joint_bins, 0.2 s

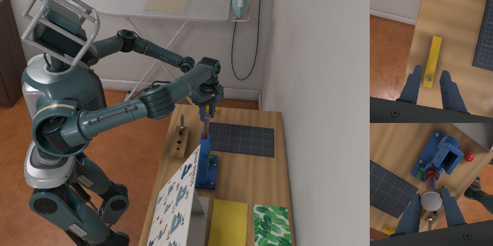R joints 113 9 -112 69 -63 82 -67, 530 -29 275, 0 1 -100, -86 -51 -1, 31. L joints 75 55 -95 73 -95 46 5, 594 379 61, 40 -11 -91, -25 -97 1, 29. Torso joints 388. Base. Camera 297 -1214 1173, 10 79 -61, 99 -12 1

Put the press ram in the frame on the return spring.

123 128 124 131 125 121 129 0 128 127 128 127 128 128 127 66 128 128 128 128
